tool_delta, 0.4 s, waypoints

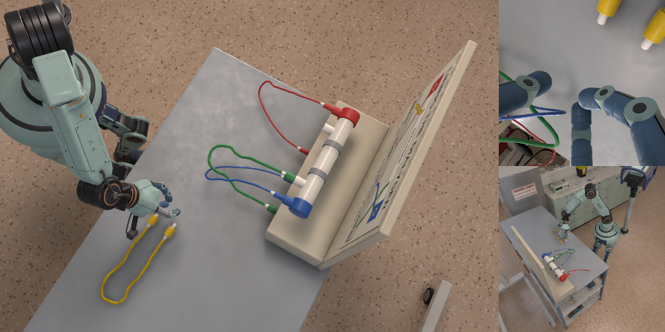R -130 1284 304, 50 86 11, -66 30 69, 19, tips 0 -37 147, 5 2 145, -9 4 147. Base. Camera 1393, 7 95 30, 100 -7 0

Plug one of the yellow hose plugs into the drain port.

R580541513459492486498i498499499m501500500 B500500500
